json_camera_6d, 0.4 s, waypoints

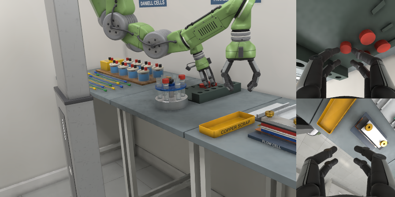R 302 -41 1100, 7 96 29, 97 0 -25, 42, tips 19 -28 146, 18 29 146, -18 29 147, -18 -29 147. L 335 -81 1810, 41 89 19, 23 -30 93, 27, tips 18 21 147, 18 -22 147, -18 -20 147, -18 21 147. Base. Camera 508, -8 -95 -29
{"right": {"position": [0.302, -0.041, 1.100], "rotation": [0.238, -0.296, 0.925, 0.968, -0.001, -0.249], "gripper": 0.042, "thumb": [0.019, -0.028, 0.146], "index": [0.018, 0.029, 0.146], "middle": [-0.018, 0.029, 0.147], "ring": [-0.018, -0.029, 0.147]}, "left": {"position": [0.335, -0.081, 1.810], "rotation": [-0.884, 0.333, 0.327, 0.229, -0.300, 0.926], "gripper": 0.027, "thumb": [0.018, 0.021, 0.147], "index": [0.018, -0.022, 0.147], "middle": [-0.018, -0.020, 0.147], "ring": [-0.018, 0.021, 0.147]}, "base": [0.000, 0.000, 0.000]}

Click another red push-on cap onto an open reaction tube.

{"right": {"position": [0.302, -0.041, 1.100], "rotation": [0.238, -0.297, 0.925, 0.968, -0.001, -0.249], "gripper": 0.042, "thumb": [0.019, -0.028, 0.146], "index": [0.018, 0.030, 0.147], "middle": [-0.018, 0.030, 0.147], "ring": [-0.018, -0.029, 0.147]}, "left": {"position": [0.334, -0.078, 1.810], "rotation": [-0.887, 0.334, 0.319, 0.220, -0.302, 0.928], "gripper": 0.010, "thumb": [0.018, 0.009, 0.143], "index": [0.018, -0.005, 0.141], "middle": [-0.018, -0.003, 0.140], "ring": [-0.018, 0.004, 0.140]}, "base": [0.000, 0.000, 0.000]}
